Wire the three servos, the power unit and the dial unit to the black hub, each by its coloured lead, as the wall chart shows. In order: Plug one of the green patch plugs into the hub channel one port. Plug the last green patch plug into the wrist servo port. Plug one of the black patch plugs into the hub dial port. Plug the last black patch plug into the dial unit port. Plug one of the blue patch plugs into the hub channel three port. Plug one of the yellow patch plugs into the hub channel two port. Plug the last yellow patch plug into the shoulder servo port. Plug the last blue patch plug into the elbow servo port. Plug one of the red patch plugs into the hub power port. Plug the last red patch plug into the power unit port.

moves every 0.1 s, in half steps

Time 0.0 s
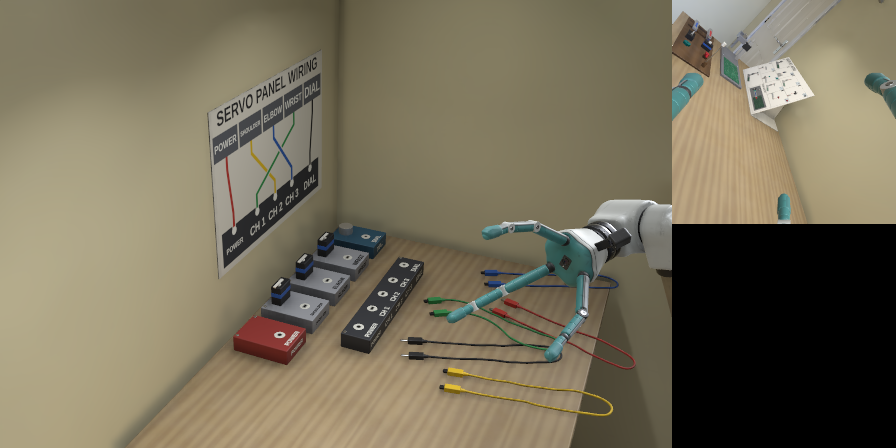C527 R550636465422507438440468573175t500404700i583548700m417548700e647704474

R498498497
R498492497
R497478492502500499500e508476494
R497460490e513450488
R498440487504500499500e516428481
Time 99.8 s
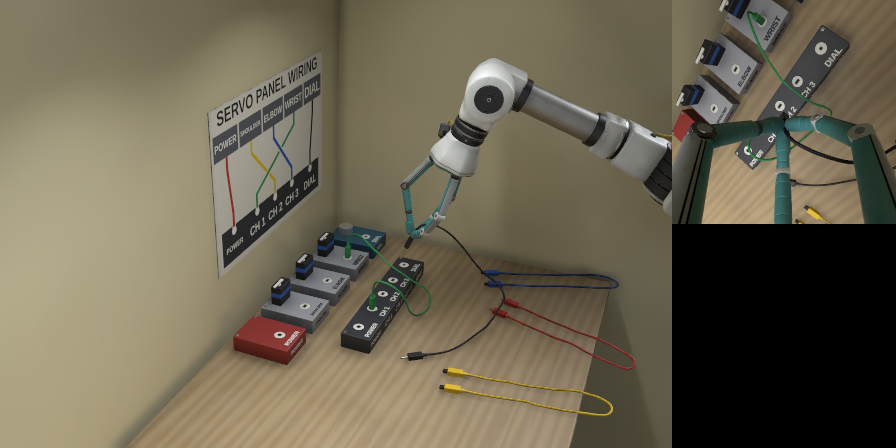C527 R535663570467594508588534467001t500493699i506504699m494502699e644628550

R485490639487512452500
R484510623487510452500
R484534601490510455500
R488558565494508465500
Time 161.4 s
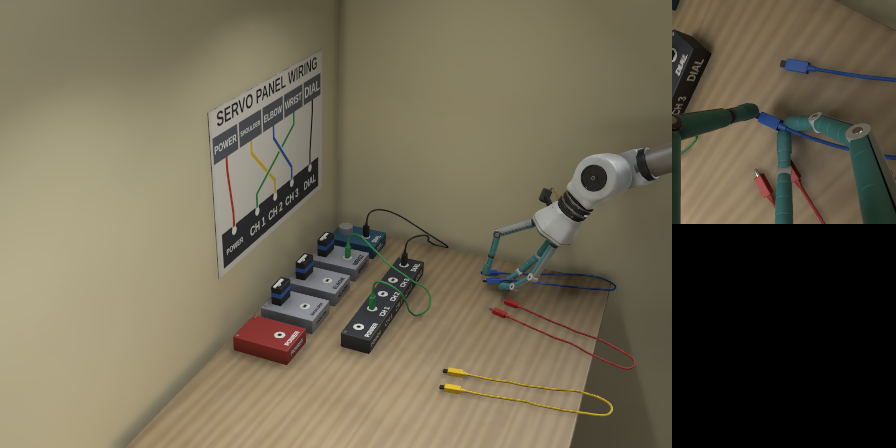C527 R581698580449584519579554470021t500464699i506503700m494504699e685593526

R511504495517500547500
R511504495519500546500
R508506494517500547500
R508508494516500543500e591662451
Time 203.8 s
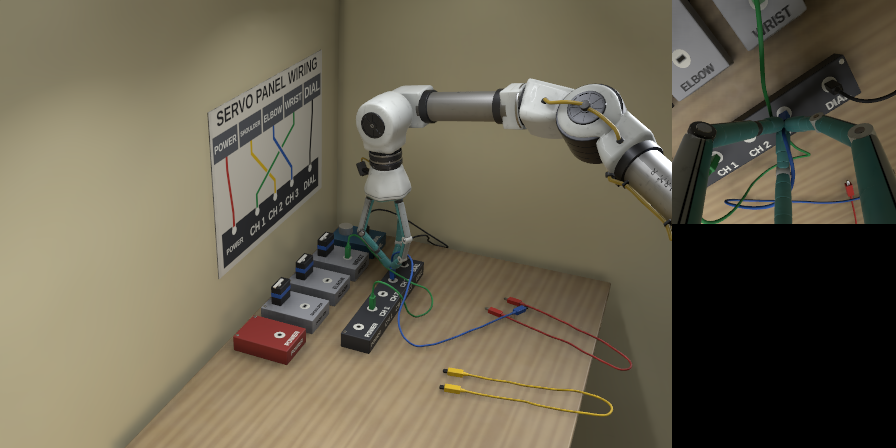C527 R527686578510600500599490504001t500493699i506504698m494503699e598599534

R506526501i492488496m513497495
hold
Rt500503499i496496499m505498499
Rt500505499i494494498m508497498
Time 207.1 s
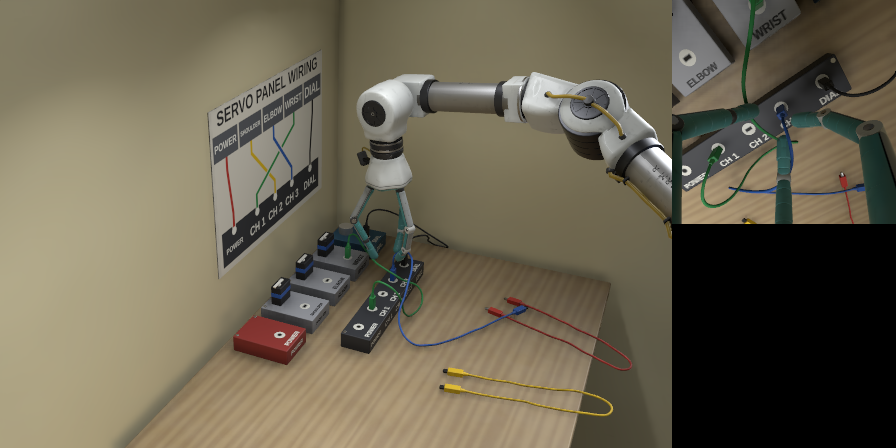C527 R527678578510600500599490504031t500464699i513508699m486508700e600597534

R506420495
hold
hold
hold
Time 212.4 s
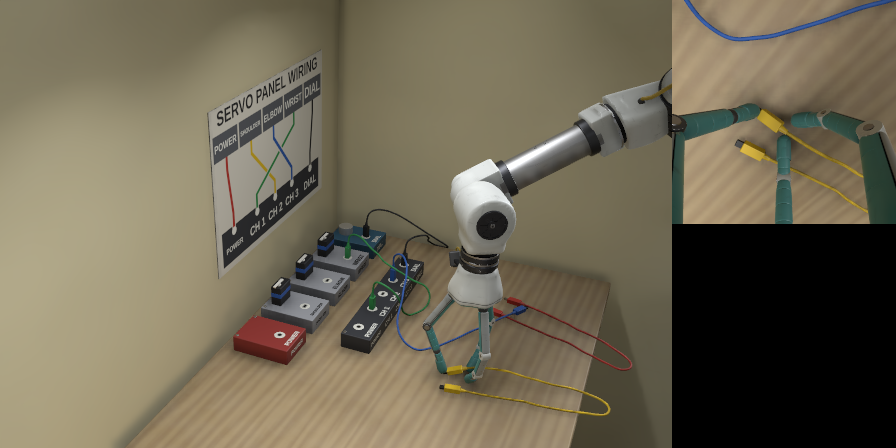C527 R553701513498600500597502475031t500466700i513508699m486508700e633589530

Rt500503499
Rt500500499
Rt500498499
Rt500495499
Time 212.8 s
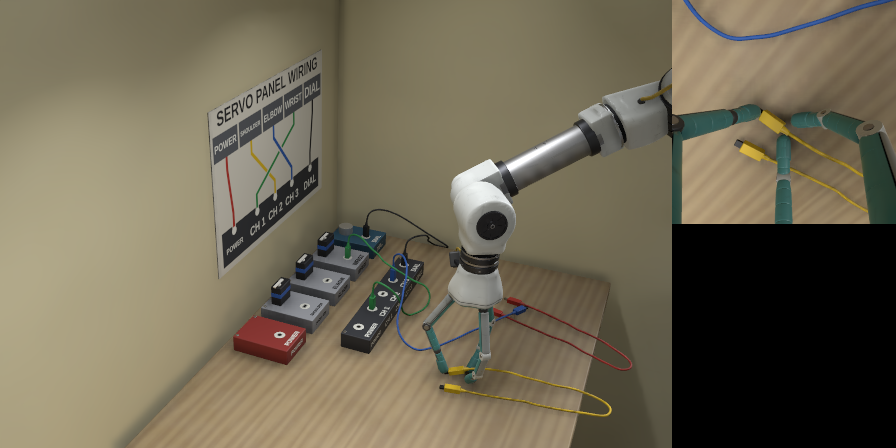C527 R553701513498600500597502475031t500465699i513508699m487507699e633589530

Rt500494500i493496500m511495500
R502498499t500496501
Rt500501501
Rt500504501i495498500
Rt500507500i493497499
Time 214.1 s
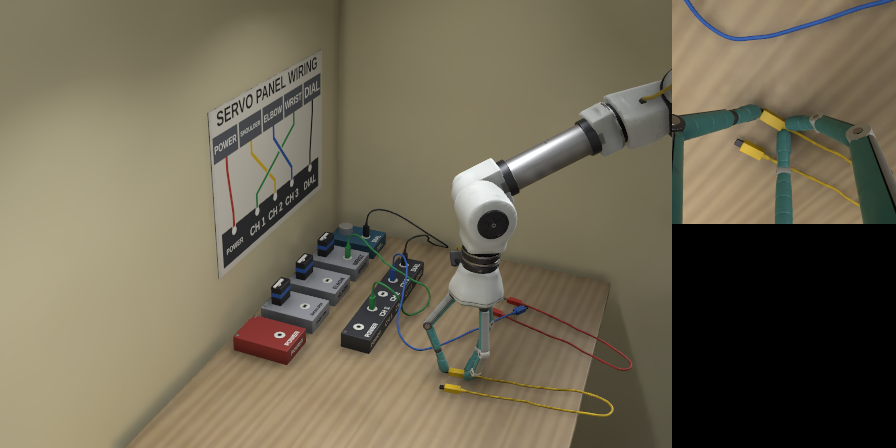C527 R553700513498600501597502475021t500466699i507504700m493503701e634589530

Rt500490501i498496497
Rt500495501i494497497
R502498499t500503501i491499498
R502486499t500507500i488501499
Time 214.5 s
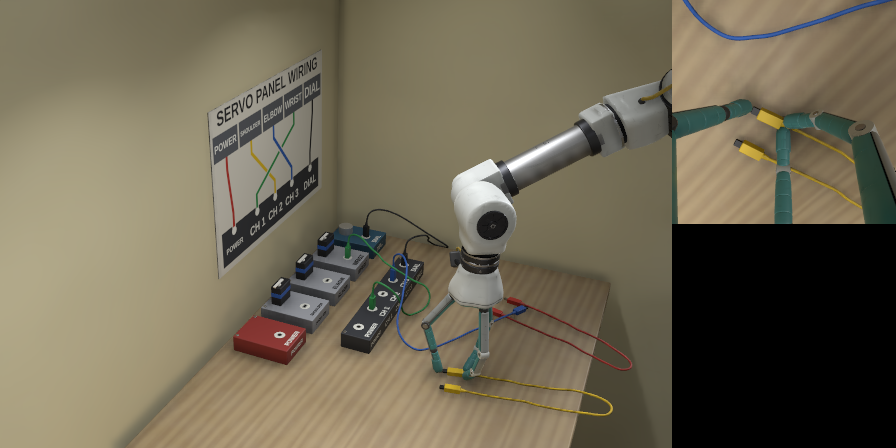C527 R553701513498600500597502475025t500457700i508501698m494502700e634589530

R502472499t500508499i486502499
R500470497t500512498i486502499
Ri494501500
Rt500501500i502499500
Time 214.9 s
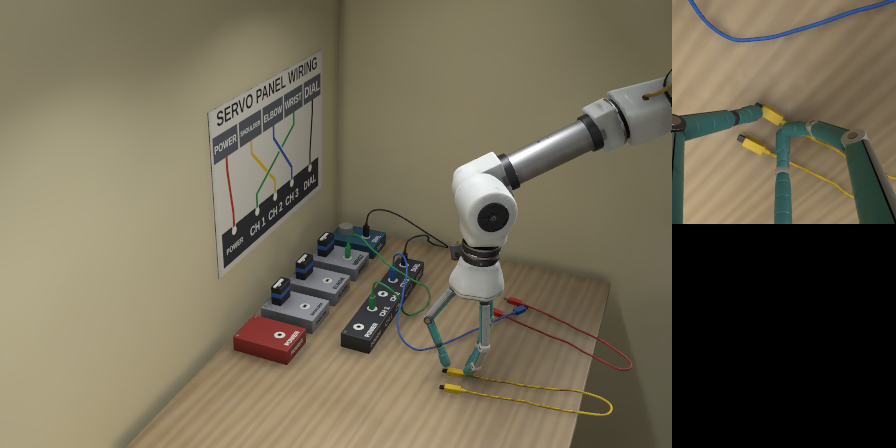C527 R553697513498600500597502475017t500470699i499505700m492503701e635588530

R500494497t500496501i505498499
Rt500495501i504498499
hold
hold
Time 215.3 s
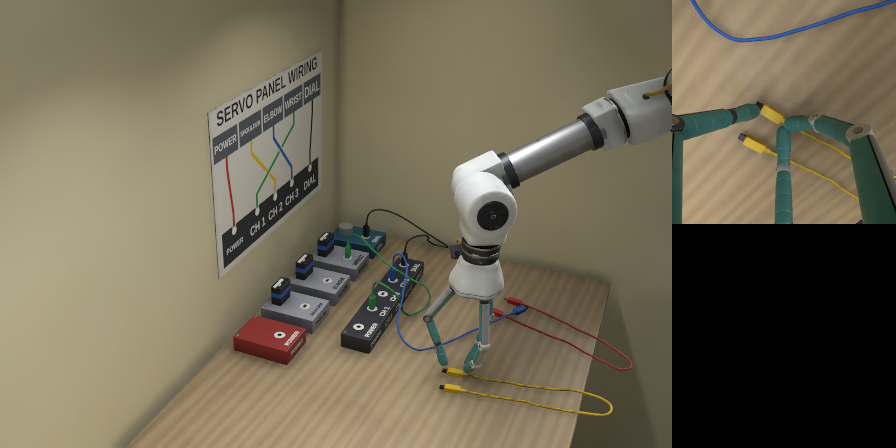C527 R553697513499600500597502475019t500465700i506504700m495502700e635588530

hold
R502498499i499500500
hold
hold
R502498499i507504499m491505499
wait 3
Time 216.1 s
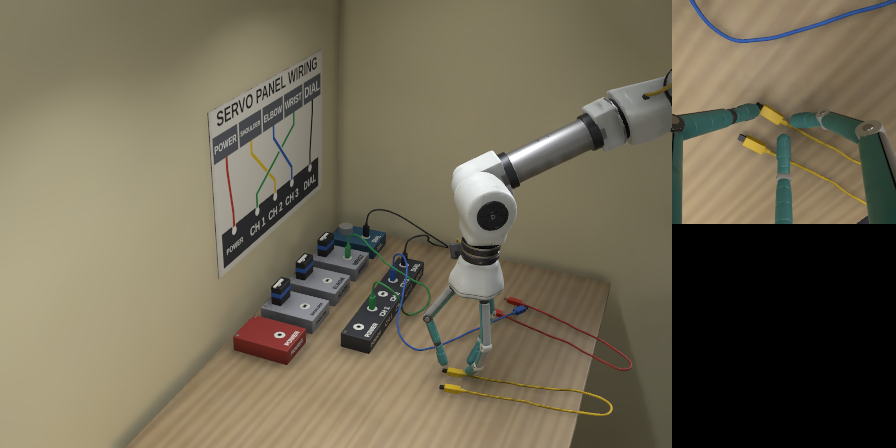C527 R553697514499600500597502475030t500465700i513507699m487507699e635588530

hold
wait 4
R500508497500506500500
R499518496500510500500
R499522496500510500500
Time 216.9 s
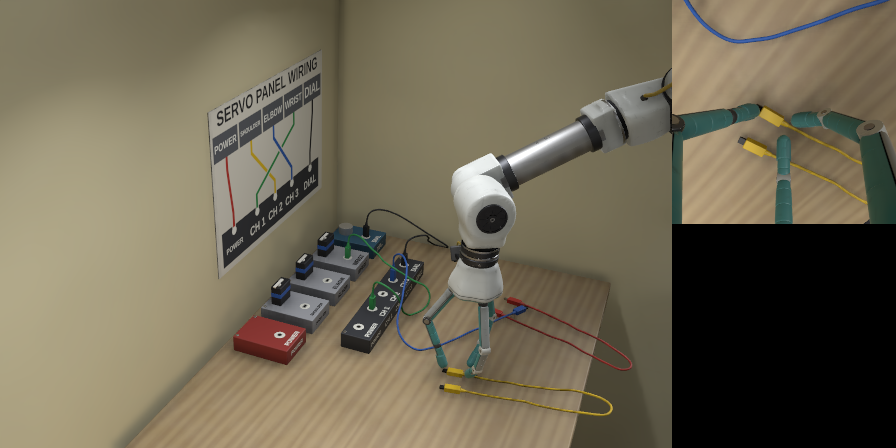C527 R553699513499600500596501472031t500465700i513508699m487507699e634588530

R500518497
R500510497
hold
hold
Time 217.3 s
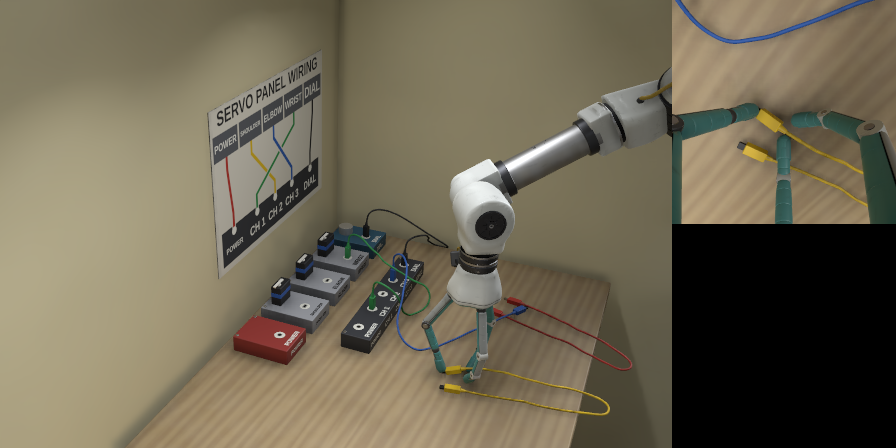C527 R553701513498600500596502471032t500464700i513508699m487507699e633588530

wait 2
Rt500502500
R503500498
Rt500503500
hold
Rm500501501
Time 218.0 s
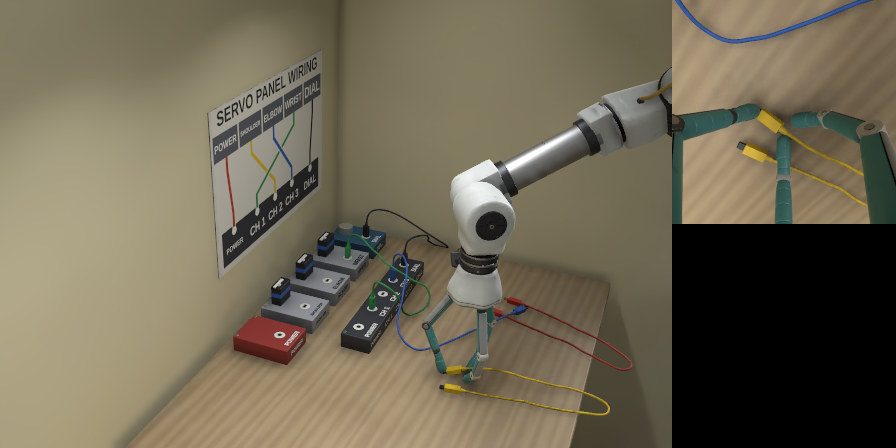C527 R553701513498600500596502471031t500465700i513507699m487507699e633588530

R502500499
Rt500501500
Rt500499499m500502501
Rt500498500i492496501m510496501
Rt500498500m509497502
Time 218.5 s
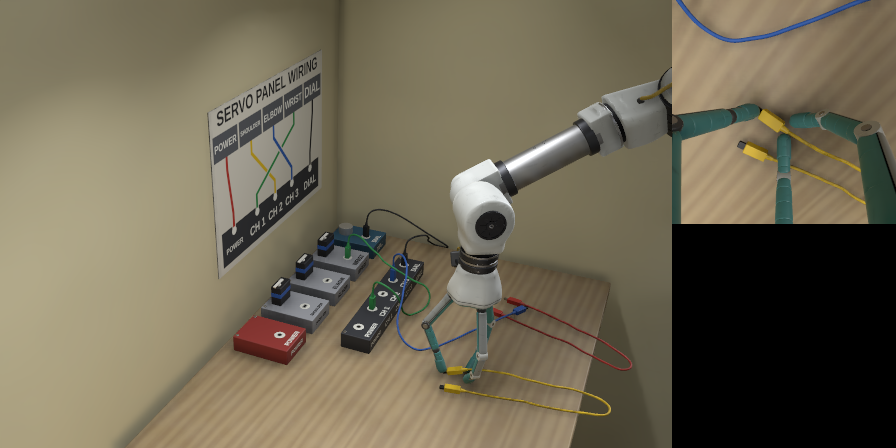C527 R553701513498600500596502471026t500464699i509506700m490506700e633588530

Rt500498501m509497502
Rm511495500
Rt500501500m511494497
Rm509493495
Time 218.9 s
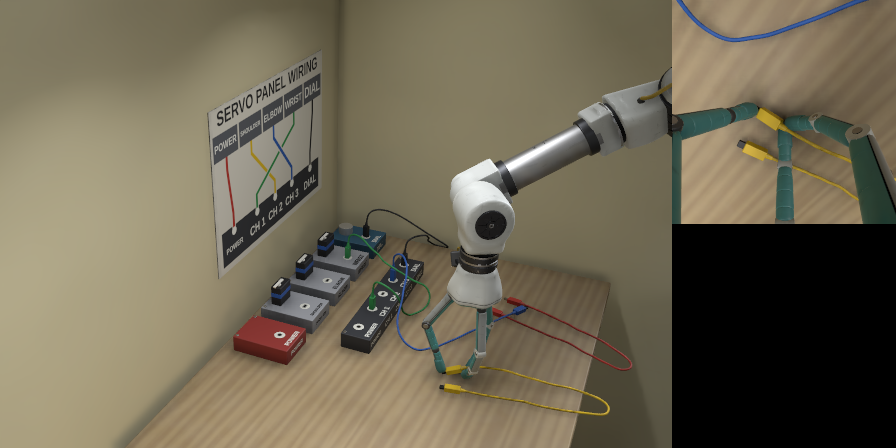C527 R553701513499600500596501471018t500463700i506504700m500501700e633588530

Rm499498496
Rt500503499i499499499m497501497
Rt500504500i499498499m496504501
Rt500505500i499497499
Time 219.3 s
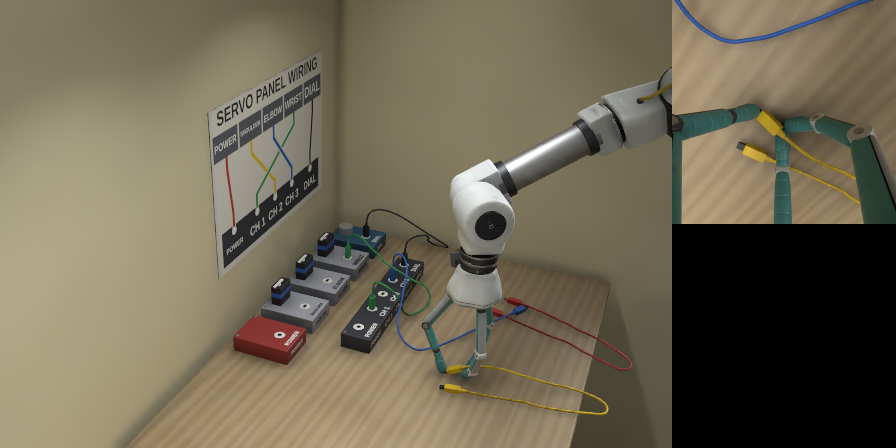C527 R553701513498600500596502471018t500466699i505504699m495502699e633589530

Ri499496499
Rt500501500m500501500
Rt500498500i499500500m500502500
Rt500496501i499501501m500502501
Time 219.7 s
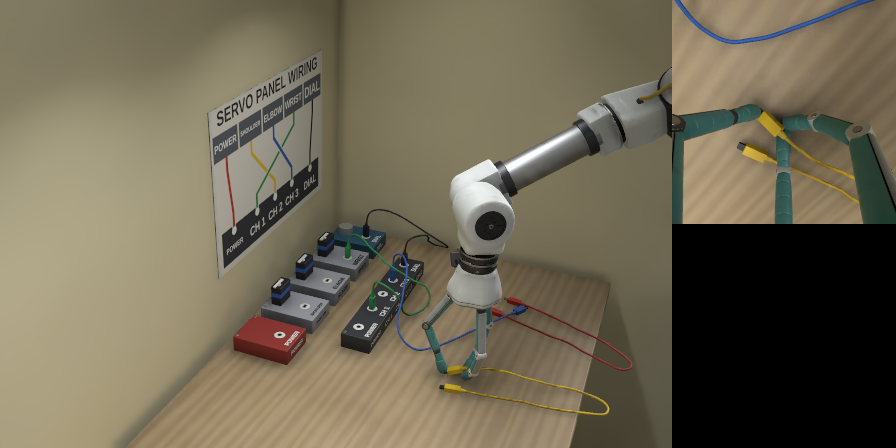C527 R553701513498600500596502471018t500466699i506501699m494503699e633589530

Rt500495500m500503501
Rt500495501i499503501m500503502e502528513
Rt500499500i499505501e510550525
Rt500502500i499506500e515566531
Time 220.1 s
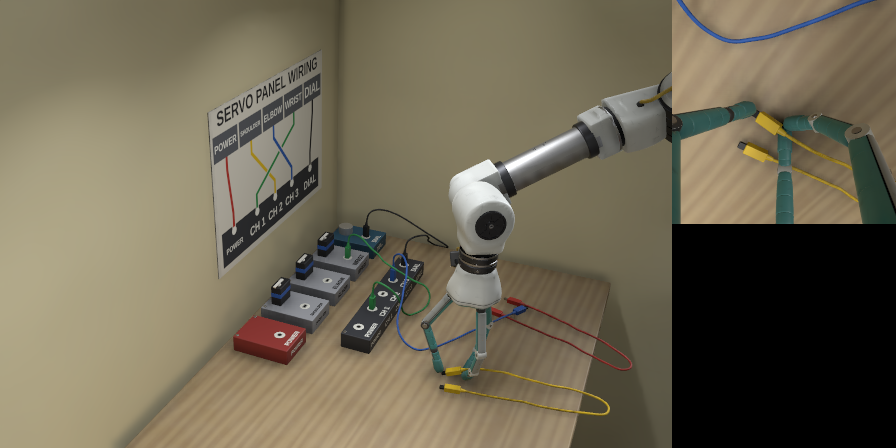C527 R552701513498600500596502471022t500461700i506504700m495504700e634591531

R503502498t500504499m498501500e518570531
Ri499503499e516570528
Ri499498500m497500500e513568525
R506498498504502509500t500502500i499496500m497500500
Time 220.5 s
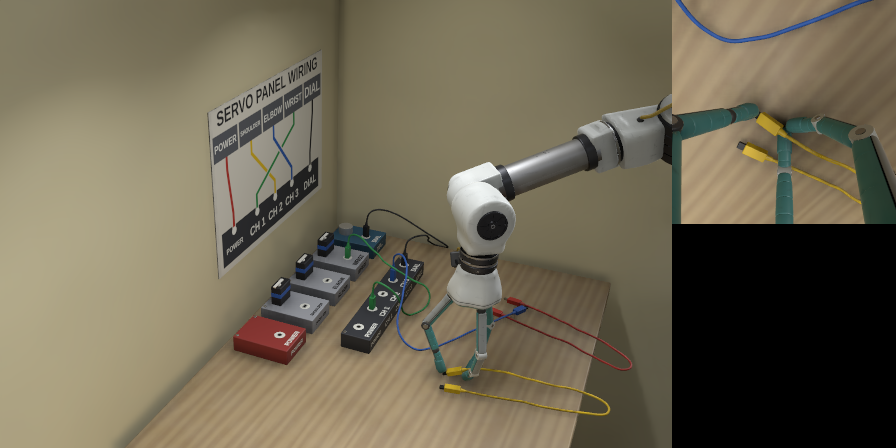C527 R553701513498600500596502471021t500464699i505506699m494504699e636601536

R512494496508502524500i499493500m497499500
R516492495512502536500t500502500i500491500m499499500
R517490493513502542500i501493500m501499500
R514492492516502545500t500499500i501500500m502500500
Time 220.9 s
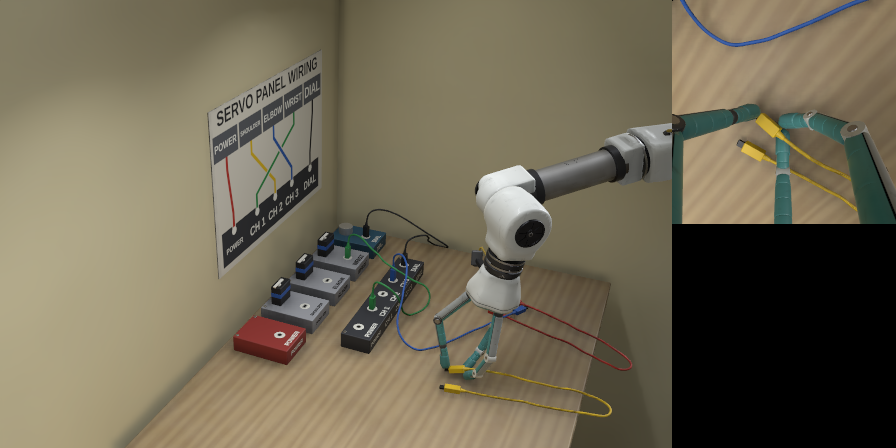C527 R554700514480598507593521470020t500465699i506497699m493503699e648610539

R511494492516504545500i500505500m502500500
R511498492516504545500
R511498492516506545500i500504500
R510500490517506544500
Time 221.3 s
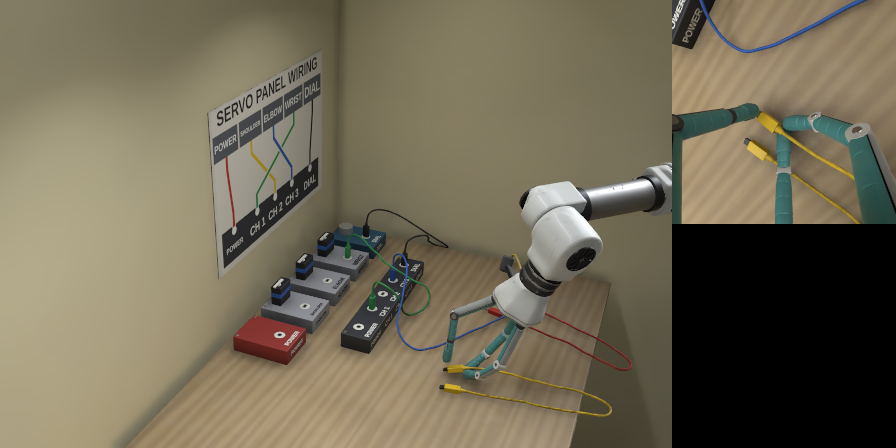C527 R554699513456589516584546471020t500464699i506503700m494503700e664628540

R510500490519506546500
R510502493519506546500
R510504493517506547500e595648440
R511504495516506545500e594632429
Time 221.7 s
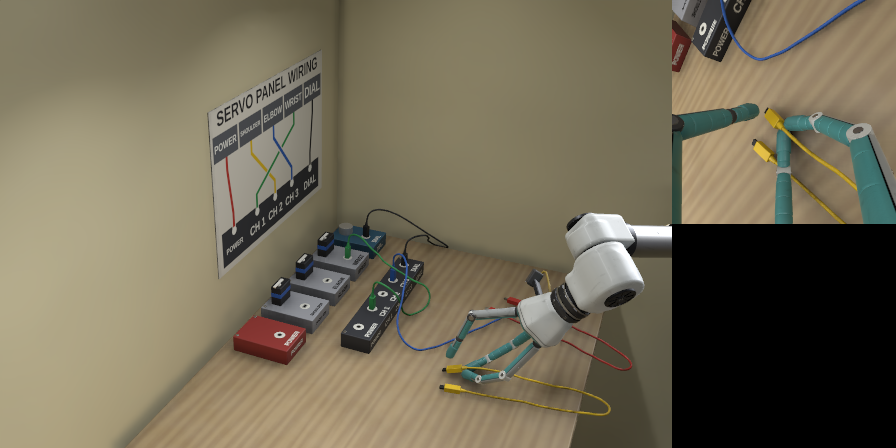C527 R554699513436573525568568474020t500464699i506503700m494503700e678654534

R510504493516506545500
R508502494514506537500
R505500496
hold
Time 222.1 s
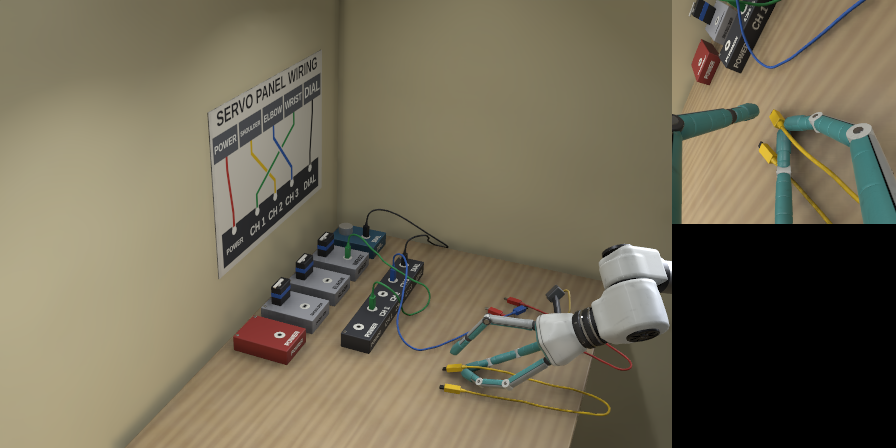C527 R554699513425558531554581478020t500464699i506504700m494503700e690670524

hold
hold
hold
Rt500508501i501501500m499501500
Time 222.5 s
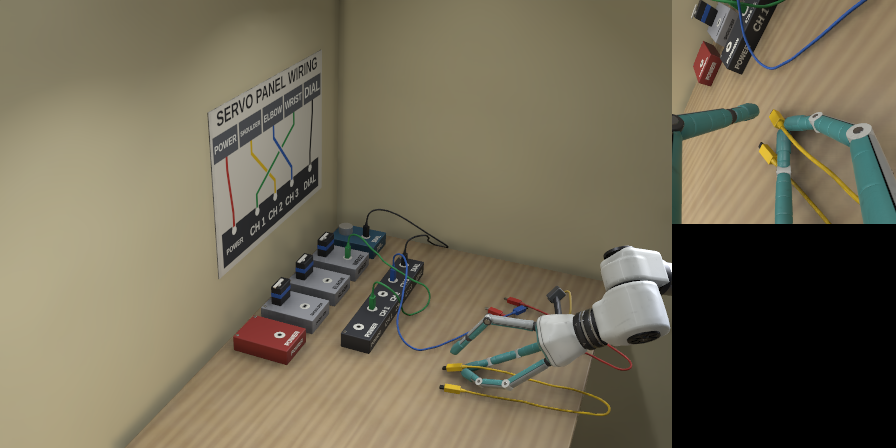C527 R554699513425558532553582478020t500465699i506504700m494503700e691670523

Rt500506501
Rt500507501
Rt500508500
Rt500509500
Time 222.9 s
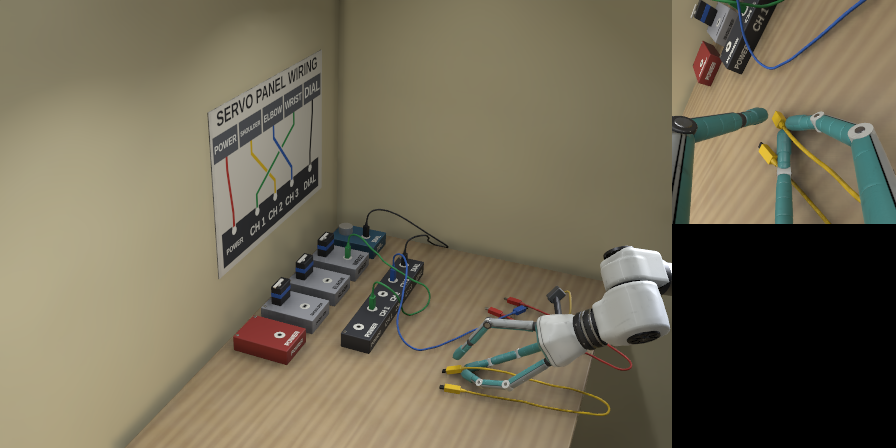C527 R554699513425558532553582478014t500476700i507505700m493504700e691670523

Rt500509499
Rt500509499
hold
hold
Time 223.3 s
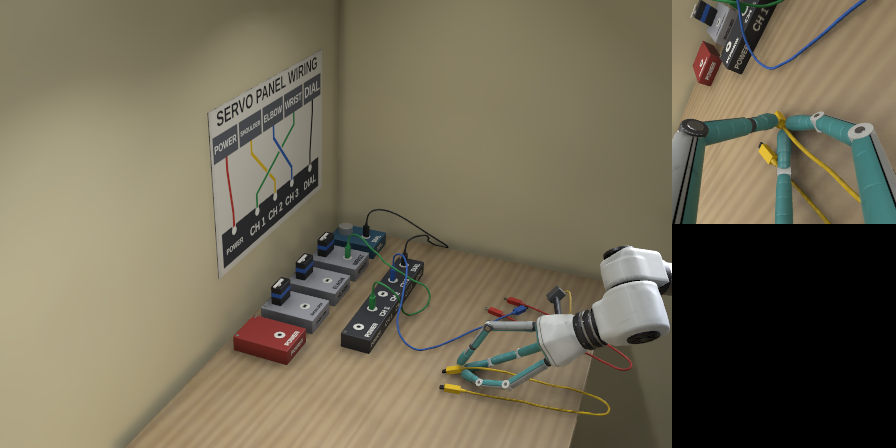C527 R554699513425558532553582478007t500487699i507505700m493504700e691670523

hold
Rt500508499i496497498m504497498
hold
Rt500507499i496497498m504498498
Rt500508499i493496497m507496497
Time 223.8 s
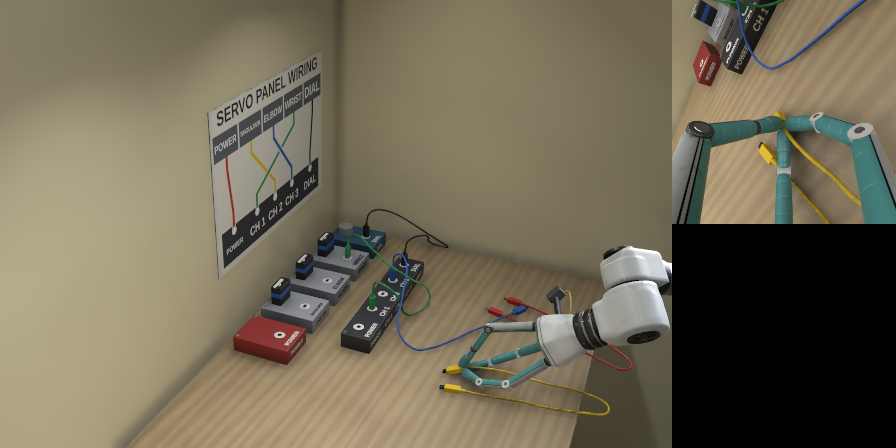C527 R554699513425558532553582478003t500492699i506504699m494504699e691670523

Ri490494496m510494496
Rt500509499i489492495
Rt500511497i490491495m511493495
Rt500513495i490491495m511492495
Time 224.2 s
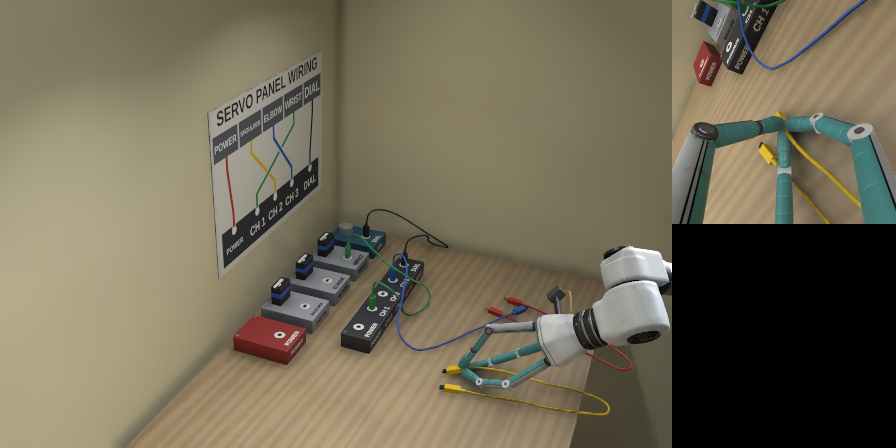C527 R554699513425558532553582478001t500493700i506504699m494504699e691670523

Rt500512495i490490495
hold
hold
R489464508497502492500
R477430519493504483500e432426562
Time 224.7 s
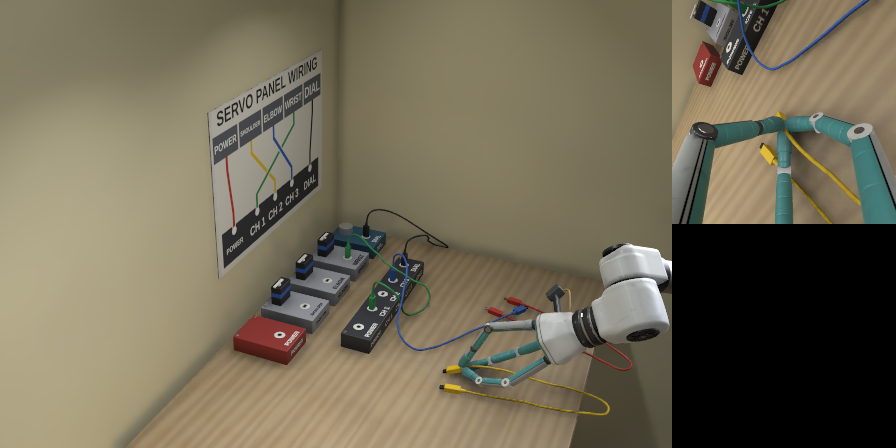C527 R554697514426559531554581477001t500493700i506504699m494504699e690670524

R466398532490506475500e403380584
R463388534487508472500e399348582
R465384533487508472500
R464384536487508472500
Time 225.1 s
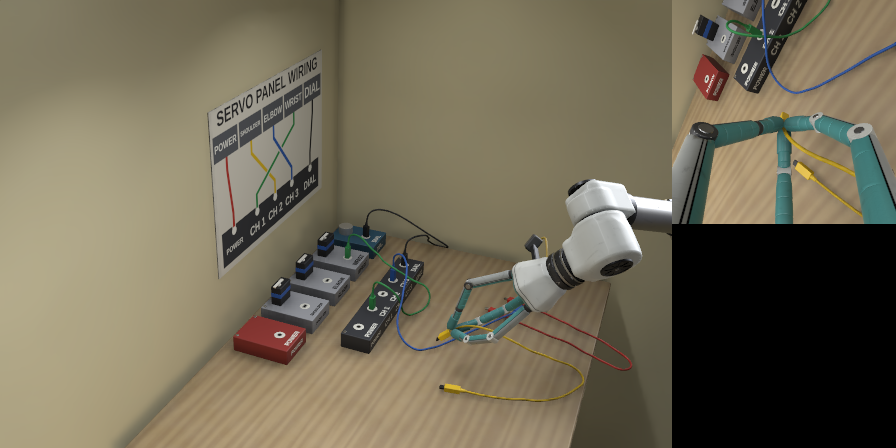C527 R548681519437572530565570469001t500493700i506504699m494504699e674648537

R460392547486506468500
R450402561485504466500
R441424582483502463500
R431444602482500461500
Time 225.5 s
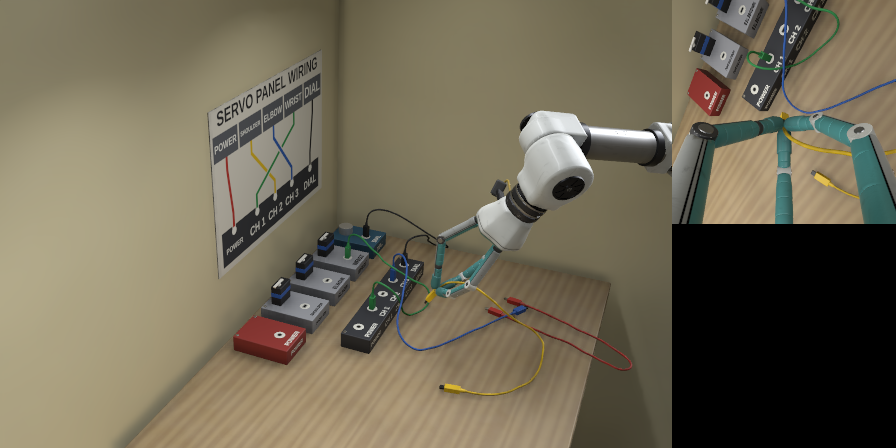C527 R541668530453585524576553462001t500493700i506504699m494504699e661618540

R427462617481498460500e395376478
R420472625482496461500e373400472
R422478624480496463500
R424484623481496464500
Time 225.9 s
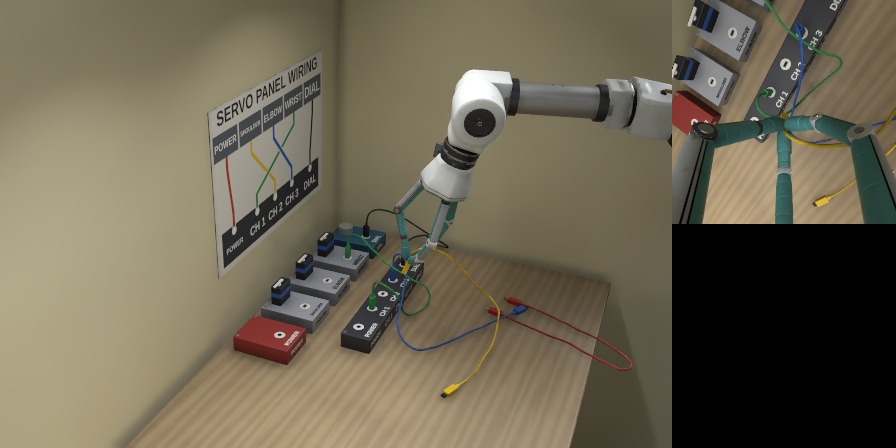C527 R531665549474596513587529459001t500493700i506504699m494504699e642599536

R431498610484496467500
R440514594486496471500
R453534571488498474500
R471554546492498479500
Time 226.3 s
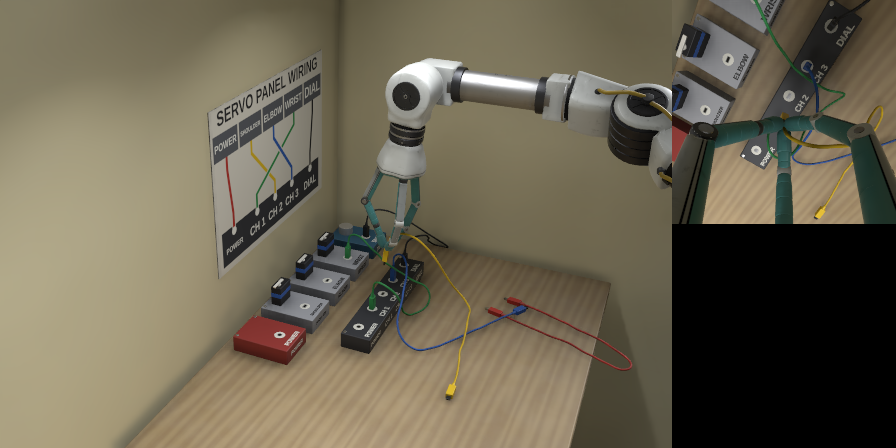C527 R522668564492600503591509459001t500493700i506504699m494504699e615597528

R485568523495500484500
R499576508496500488500
R504568502497500490500
R503546498
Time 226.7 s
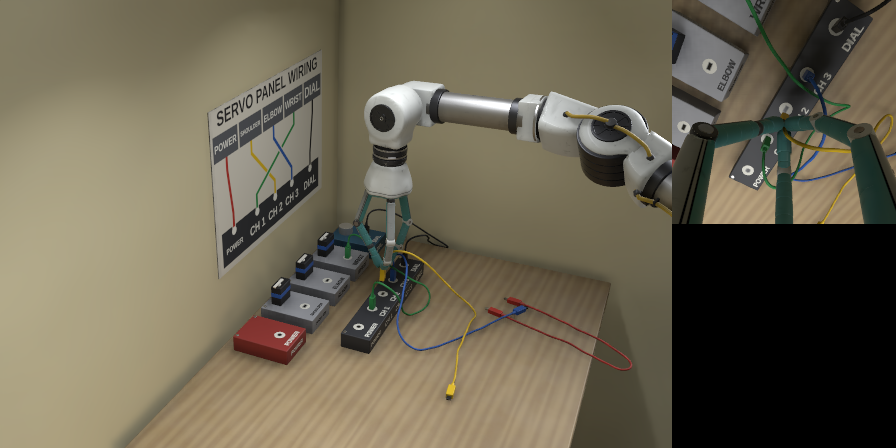C527 R521680566499600500591501459001t500493700i506504699m494504699e604604525

hold
hold
hold
hold
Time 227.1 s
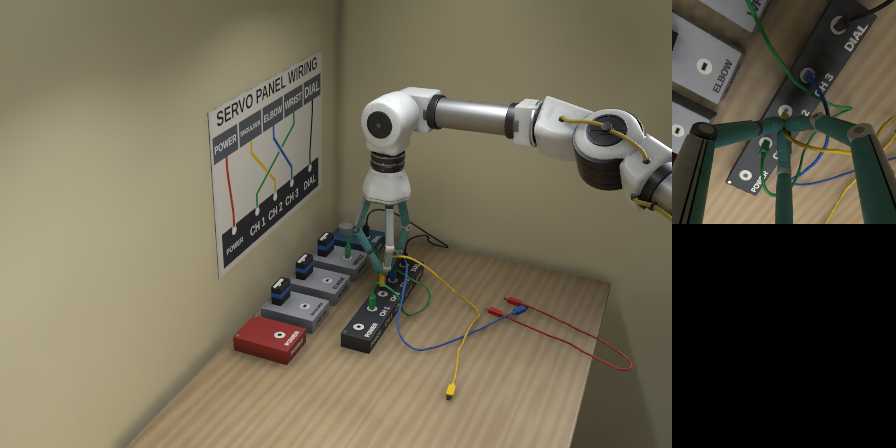C527 R521682566500600500591500459001t500493700i506504699m494504699e603606525

R504506499500522500500
R506512501500538500500
R508512501500538500500
hold
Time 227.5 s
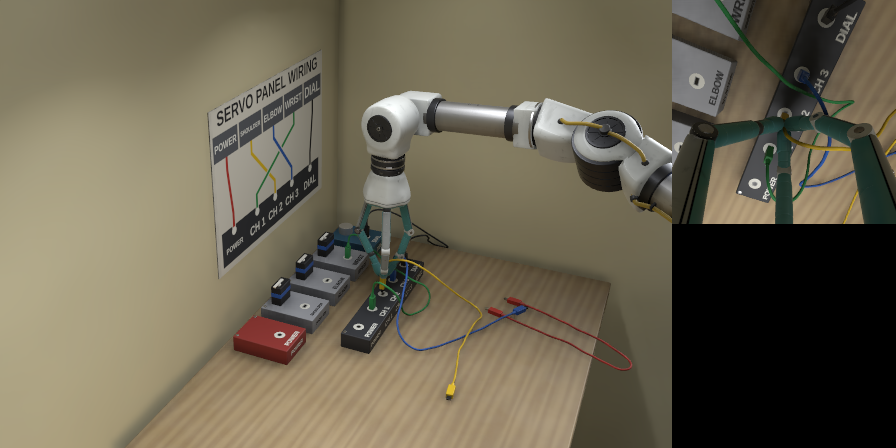C527 R522684566500600500584500445001t500493700i506504699m494504699e603607525

hold
hold
R502496496
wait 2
R502500493
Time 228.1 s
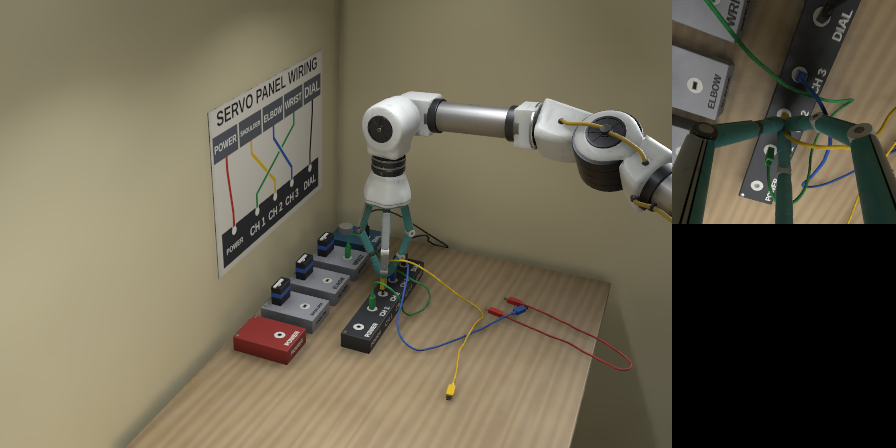C527 R522684566500600500582500443001t500493700i506504699m494504699e603607525

R501504492
R501508492
R502510493
R504512495
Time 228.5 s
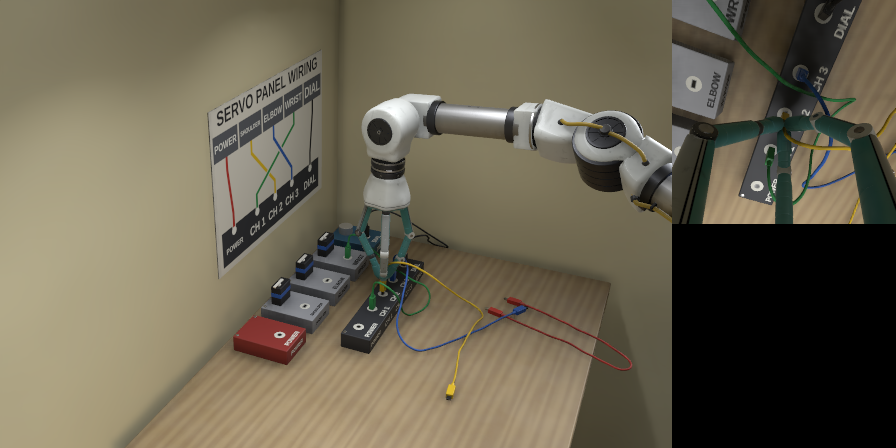C527 R522685566500600500582500443001t500493700i506504699m494504699e603607525

R502516496
R502522496t500505497i496498499m505497498
R500526497t500507496i497498499m507495497
Rt500509496m508494497
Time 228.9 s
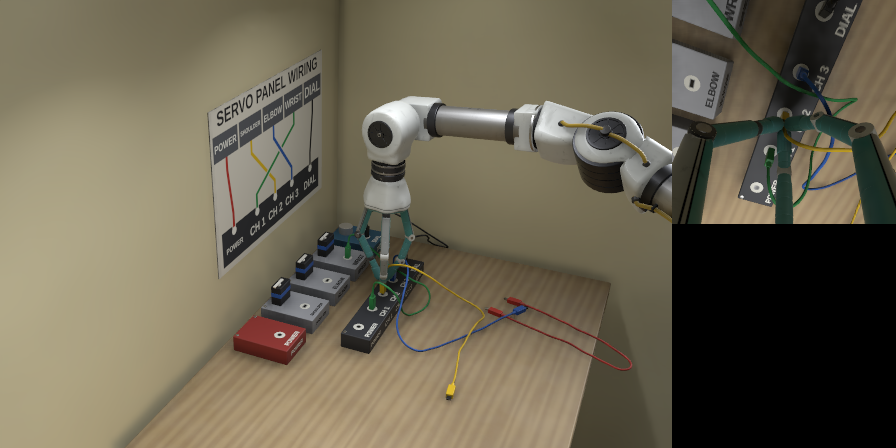C527 R522686566500600500582500443001t500493699i506503698m495504698e603607525

Rt500512496
hold
Rm506495498
hold
hold
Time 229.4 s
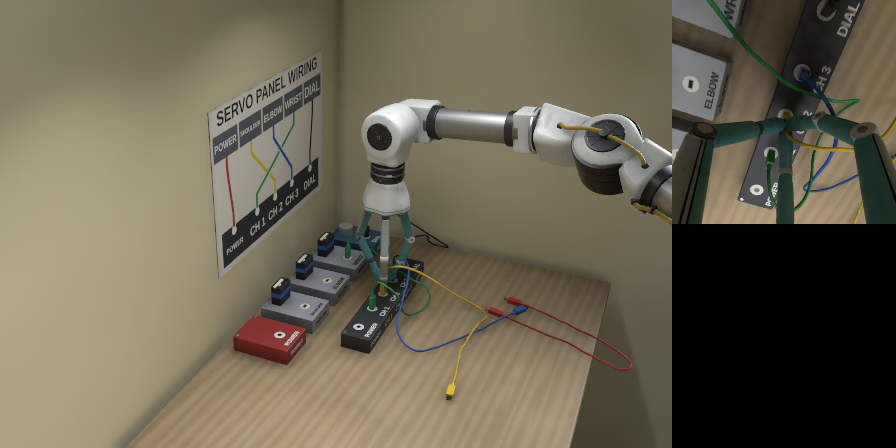C527 R521687566500600500582500443001t500495699i507505698m495505698e602608525

R503508498
R503502498
R502498499
R502494499
R502494499
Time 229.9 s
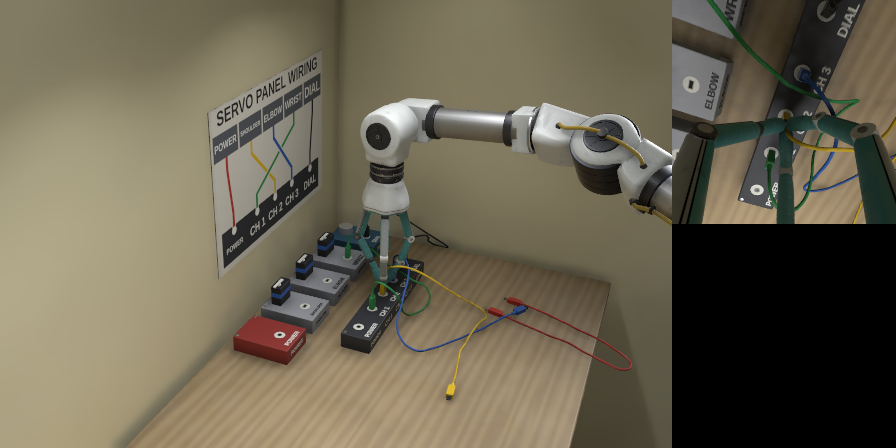C527 R521687566500600500582500443001t500495699i507506699m495505699e602608525

Rt500502499
Rt500503500
Rt500504499
Rt500506499
Rt500508497m506495498
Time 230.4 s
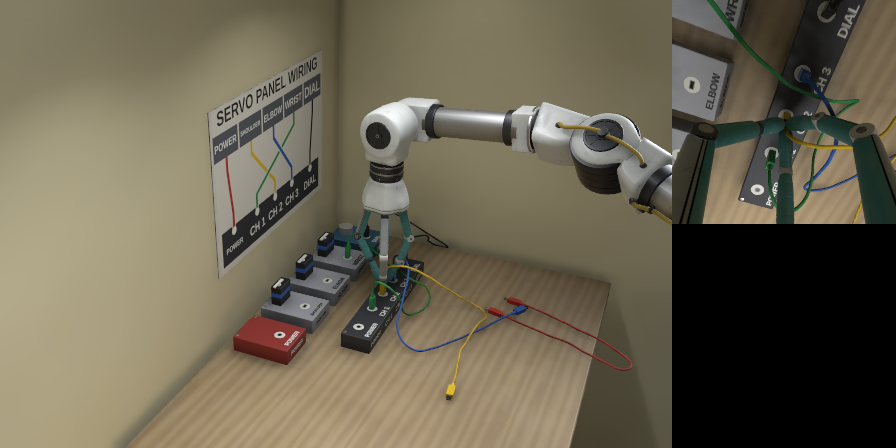C527 R521687566500600500582500443002t500494700i507505699m495505699e602608525

Rt500496498i507504500m494503499
Ri506503499m495502498
Rm495502499
Rt500493500i502501500m495502501
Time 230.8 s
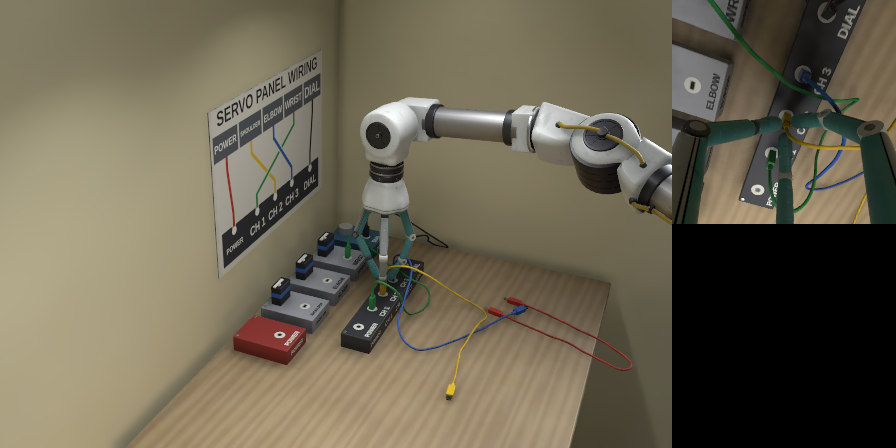C527 R521687566500600500582500443012t500491698i513508698m490507697e602608525

Rt500491501i500500501
Rt500490501m498500501
Rt500490501
Rt500490501i500499500
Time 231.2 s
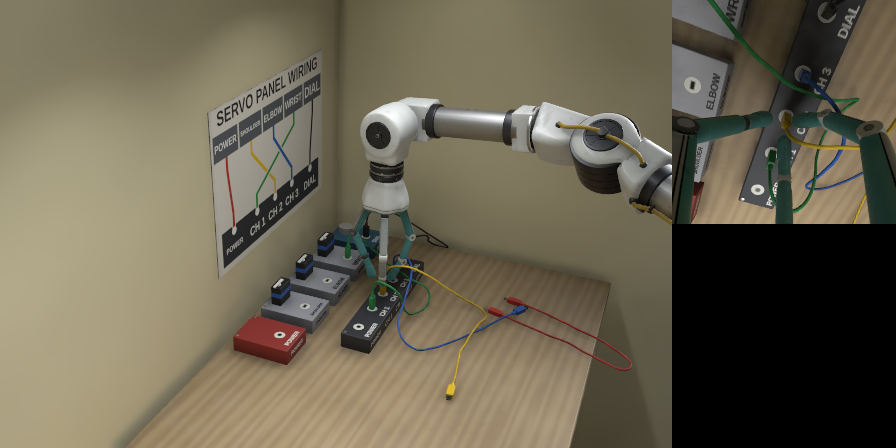C527 R521687566500600500582500443022t500478699i513508699m487508699e602608525

Rt500490501m500500501
Rt500490500
Rt500493500
hold
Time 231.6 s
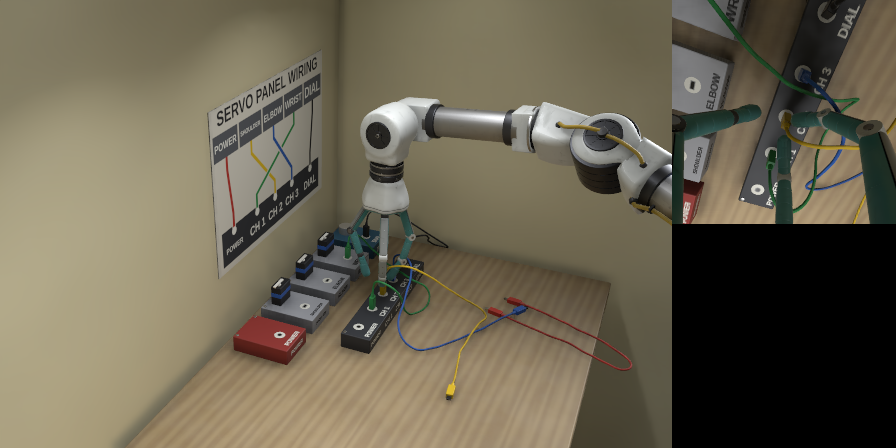C527 R521687566500600500582500443031t500466699i513508699m487508700e602608525

hold
hold
hold
R505496496
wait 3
R505462494e498504497
R508428494
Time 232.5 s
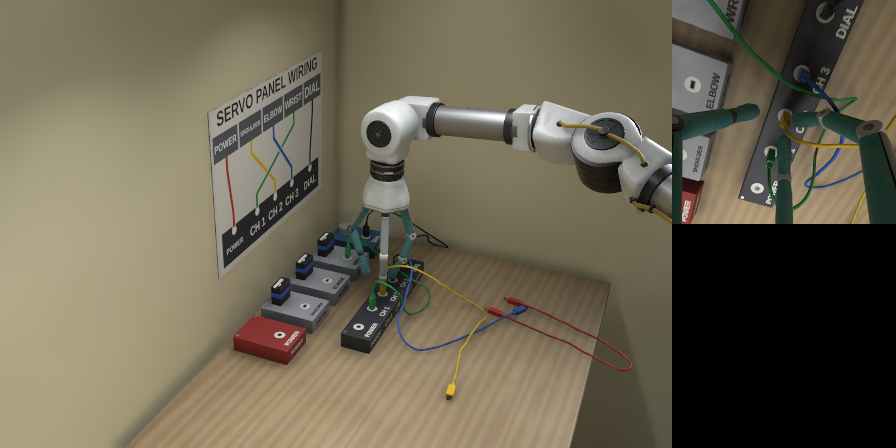C527 R521685566500600500582500443031t500465699i513507699m487508700e603607525

R510396493
R510392493
R507420492
R505456494
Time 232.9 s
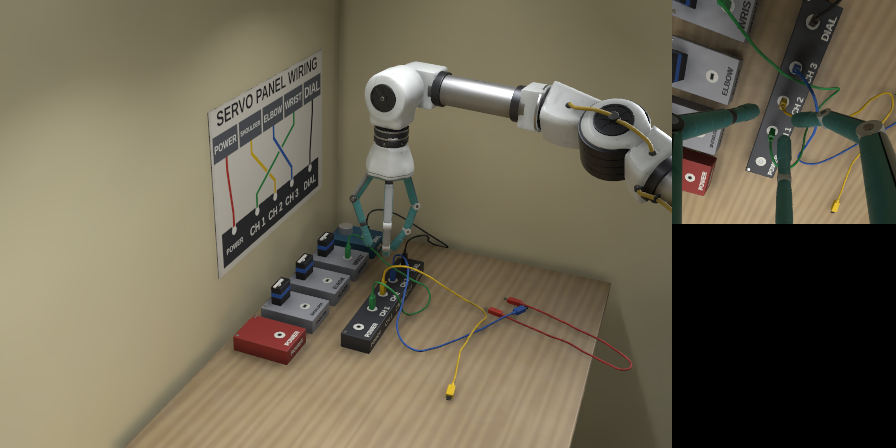C527 R522670565500600500582500443031t500465699i513507699m487508700e603602523

hold
hold
hold
B504500500
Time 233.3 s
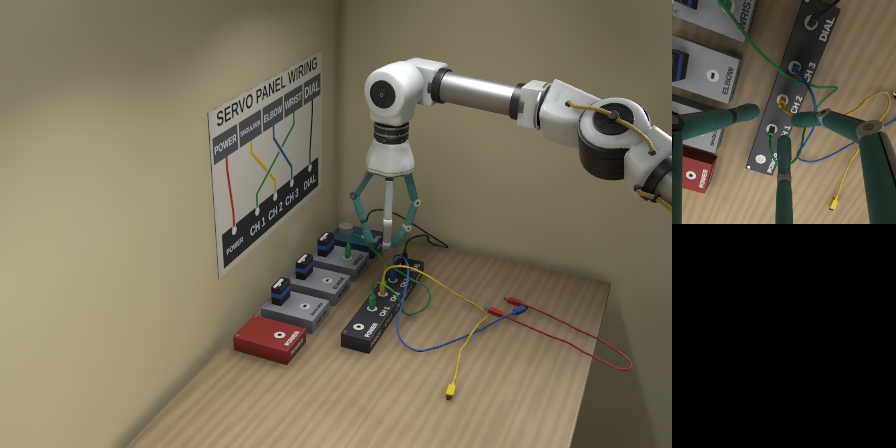C527 R522669565500600500582500443031t500465699i513507699m487508700e603601523

B516500500
B532501500
B546501500
B553502500
